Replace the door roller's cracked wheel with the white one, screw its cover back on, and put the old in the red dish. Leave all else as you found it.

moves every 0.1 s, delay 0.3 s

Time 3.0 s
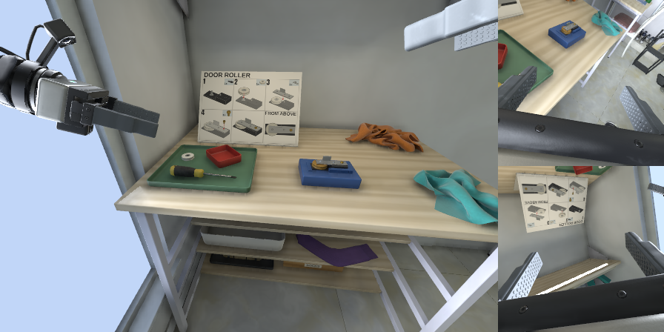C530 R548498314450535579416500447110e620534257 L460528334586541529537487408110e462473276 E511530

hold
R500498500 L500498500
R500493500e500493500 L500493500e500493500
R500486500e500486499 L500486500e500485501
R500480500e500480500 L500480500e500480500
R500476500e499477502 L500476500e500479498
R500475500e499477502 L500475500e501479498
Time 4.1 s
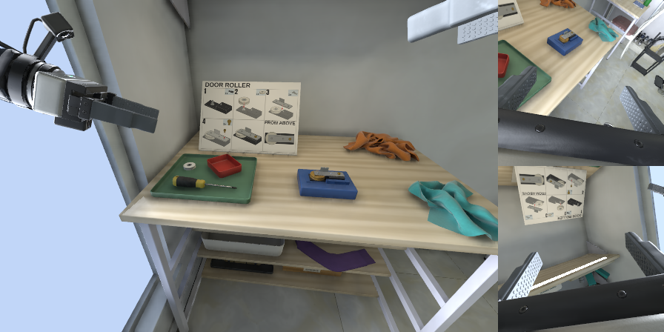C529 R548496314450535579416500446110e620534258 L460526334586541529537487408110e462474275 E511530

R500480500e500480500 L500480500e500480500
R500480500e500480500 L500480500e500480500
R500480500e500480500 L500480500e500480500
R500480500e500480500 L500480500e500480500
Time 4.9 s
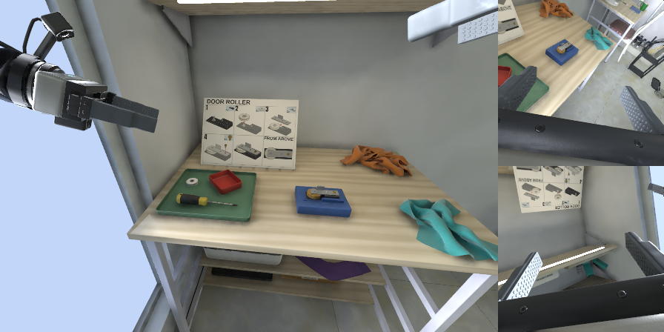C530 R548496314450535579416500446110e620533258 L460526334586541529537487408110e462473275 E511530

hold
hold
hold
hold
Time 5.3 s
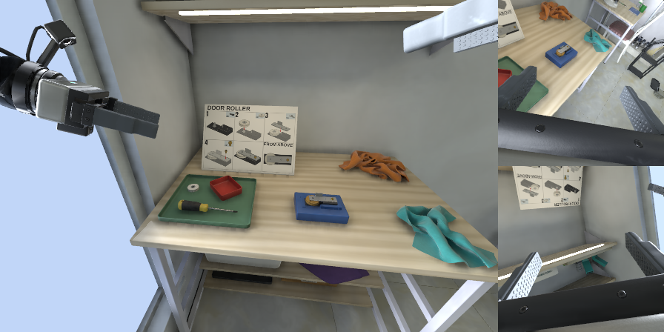C529 R548498314450535579415500447110e620534257 L460528334586541529537487408110e462473276 E511530

B500500499
B503500494
B507500485
B512500474
B516499465
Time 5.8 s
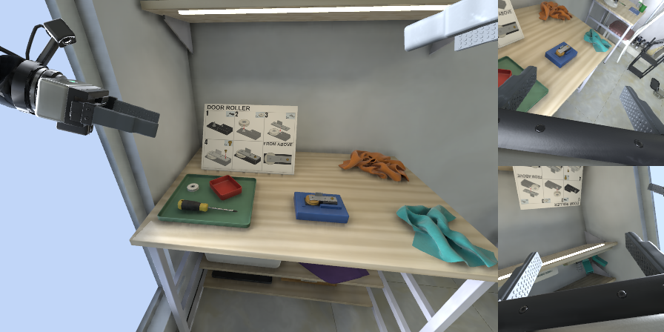C529 R548498314450535579416500447110e620534258 L460527334586541529537487408110e462473276 E511530

R501500500 L501500501 B520499457
B523499449
B526499441
R501500500 L501500500 B529498435
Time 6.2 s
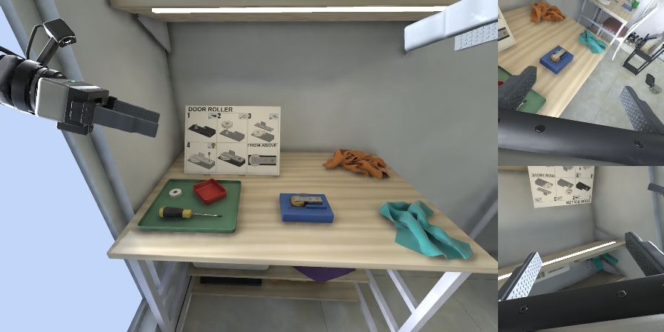C529 R548498314450535579415500447110e620534257 L460527334586541529537487408110e462473276 E511530

B532498429
B533498425
B534498422
B536497421
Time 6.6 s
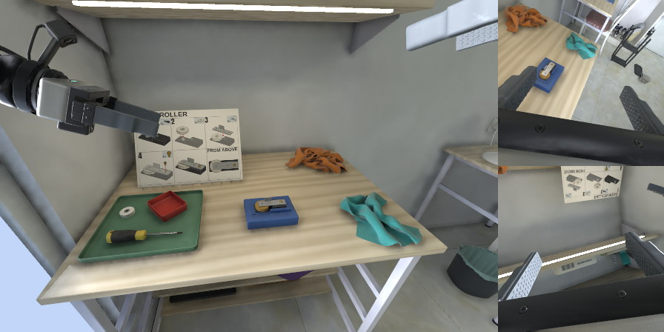C529 R548498314450535579415500447110e620534257 L460527334586541529537487408110e462473276 E511530

B536497420
B536497420
B535497422
B534498425
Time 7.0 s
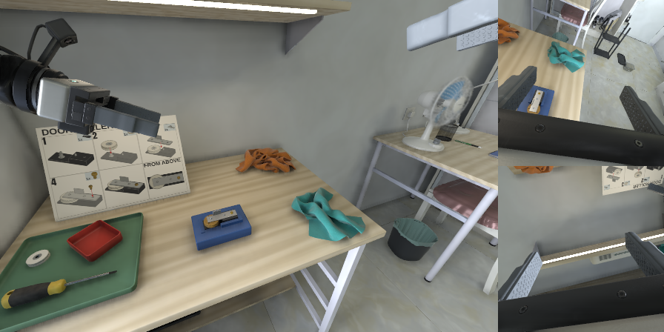C530 R548498314450535579415500447110e620534257 L460528334586541529537487408110e462473276 E511530

B531498429
B529498434
B527498440
B524499447
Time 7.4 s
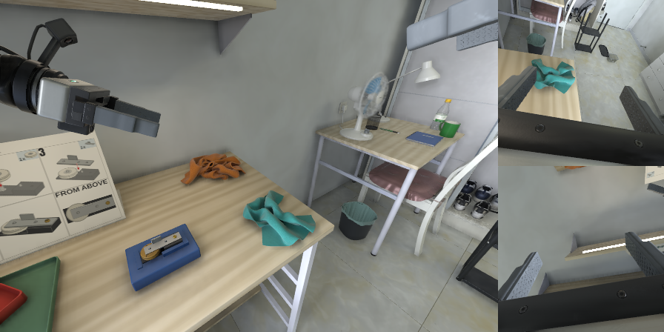C530 R548498314450535579416500447110e620534257 L460528334586541529537487408110e462473276 E511530

B520499455
L499500499 B516500464
B512500473
R499500500 B508500482
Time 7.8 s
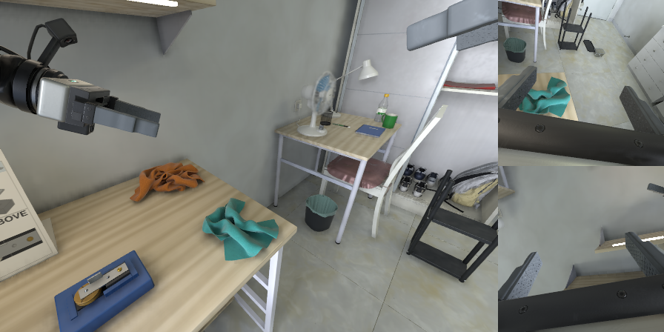C530 R548498314450535579416499446110e620534257 L460528334586541529537487408110e462473276 E511530

R498500500 L498500499 B503500492
B500500501
B500500510
B500500518
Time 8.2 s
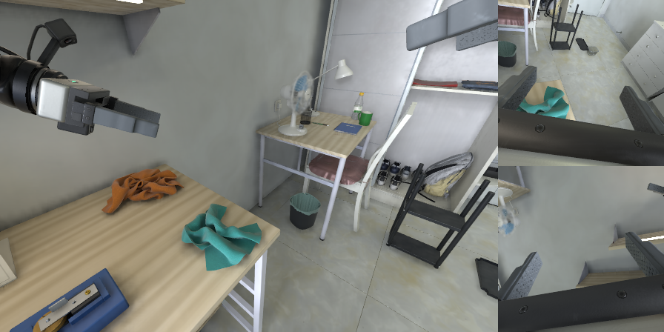C530 R548498314450535579416499446110e620534257 L460528334586541529537487408110e462473276 E511530

B500500526
B500500533
R499500500 B501500540
L499500500 B501500547
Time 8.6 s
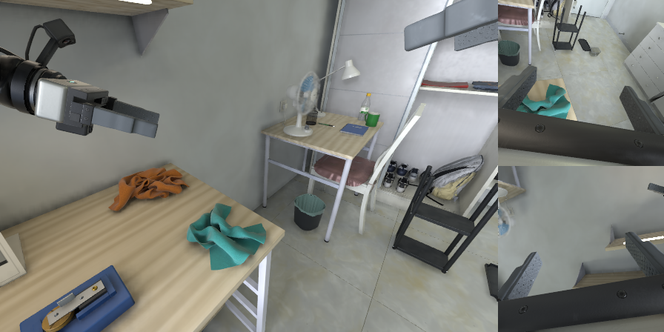C530 R548498314450535579416500446110e620534257 L460528334586541529537487408110e462473276 E511530

B500500554
B500500560
R499499500 B500500565
B500500569
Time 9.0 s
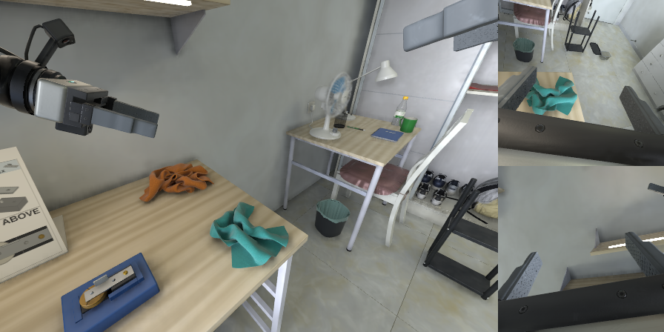C530 R548498314450535579416500446110e620534257 L460528334586541529537487408110e461473276 E511530

B500500573
B500500577
B500500580
L499500500 B500500581
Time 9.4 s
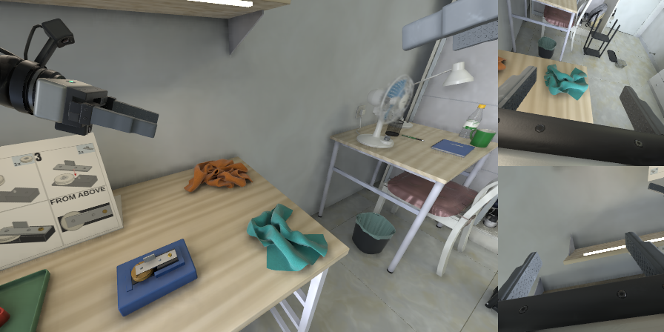C530 R548498314450535579416500446110e620534258 L460528334586541529537487408110e462473276 E511530

B500500582
B500500582
B500500582
B500500580
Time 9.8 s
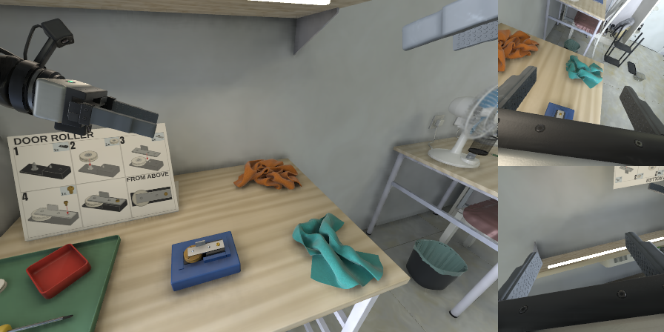C530 R548498314450535579416500446110e620534258 L459528334586541529537487408110e461473276 E511530

B500500578
B500500575
L501500500 B500500572
B500500568
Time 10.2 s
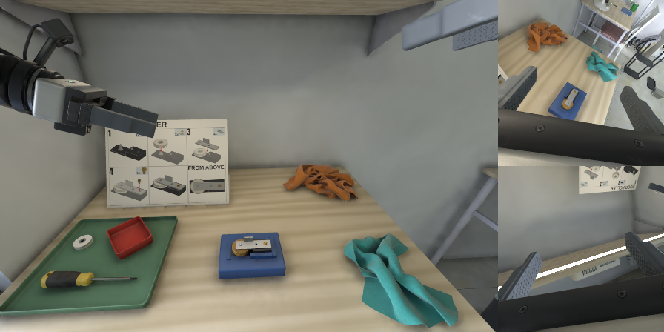C530 R548498314450535579416500446110e620534258 L459528334586541529537487408110e461473276 E511530

B501500562
B501500556
B500500550
B500500544
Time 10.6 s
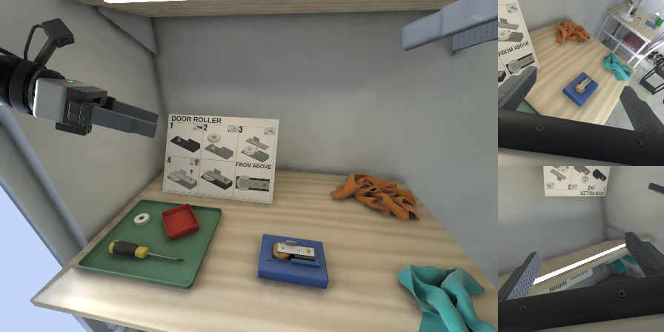C529 R548498314450535579416500446110e620534258 L460528334586541529537487408110e462473276 E511530

R501500499 B500500537
L501500501 B500500530
B500500522
L501500500 B500500514
